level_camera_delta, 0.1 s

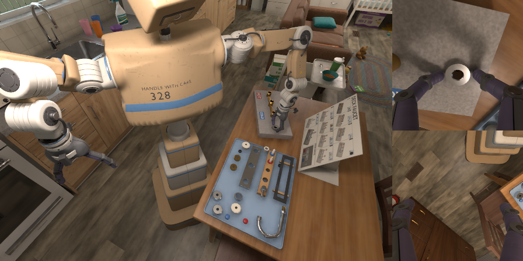R -333 499 272, 0 100 0, 94 0 33, 126, tips 0 -74 146, 0 74 147. L 459 857 758, 0 100 0, 11 0 -99, 43, tips 0 31 146, 0 -29 146. Base. Camera 1663, -2 76 65, 100 2 0

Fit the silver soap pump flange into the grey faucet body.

R500500500t500500500i500500500 L500500500500500500510t500504500i500494501 B500500500
